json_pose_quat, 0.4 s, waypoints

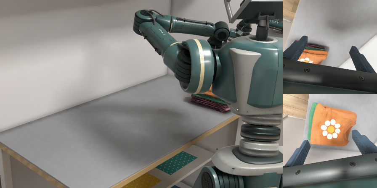R 511 -125 1052, 14 20 -97, 35 91 24, 98. L 366 70 1028, 33 18 -92, 48 81 33, 98. Base. Camera -1133 614 1545, 91 -17 -37, -17 -98 4
{"right": {"position": [0.511, -0.125, 1.052], "rotation": [0.052, 0.184, 0.975, 0.111], "gripper": 0.098}, "left": {"position": [0.366, 0.070, 1.028], "rotation": [0.138, 0.275, 0.942, 0.136], "gripper": 0.098}, "base": [0.000, 0.000, 0.000]}

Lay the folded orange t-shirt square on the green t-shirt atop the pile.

{"right": {"position": [0.510, -0.098, 1.075], "rotation": [0.024, 0.132, 0.991, 0.026], "gripper": 0.106}, "left": {"position": [0.350, 0.118, 1.044], "rotation": [0.081, 0.218, 0.969, 0.086], "gripper": 0.106}}
